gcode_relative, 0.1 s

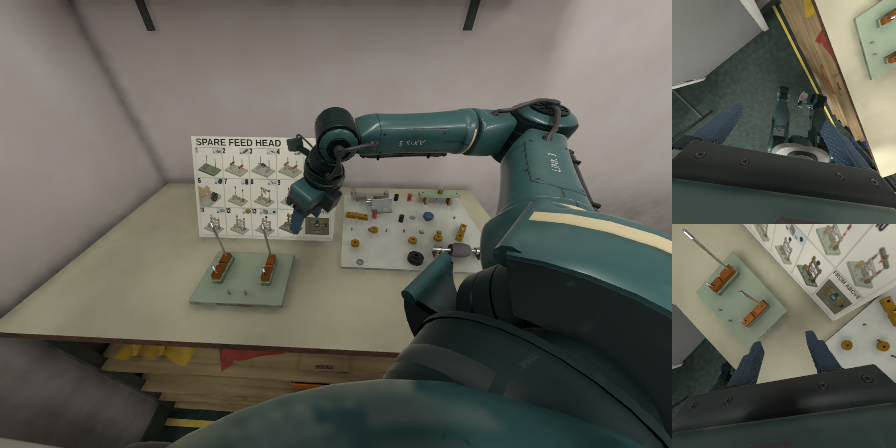R 420 -265 1021, 36 10 -93, 25 -97 0, 59. L 305 177 1165, 0 0 -100, 0 -100 0, 110. Base. Head -42 40. Camera 92 -57 1328, 57 -51 -64, -67 -74 0

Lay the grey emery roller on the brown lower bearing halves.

T1 G91 G1 X-15.9 Y-21.0 Z-6.4 A-0.2 B0.6 C-4.7 S59.2
